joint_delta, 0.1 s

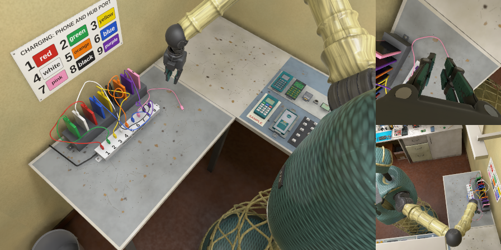R joints 122 60 29 112 -92 -54 -43, 647 -443 183, 6 -6 -100, -100 2 -6, 24. Torso joints 807. Camera 382 350 1117, 11 -52 -84, -94 -32 7

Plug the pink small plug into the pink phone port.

R487500495504484513353500
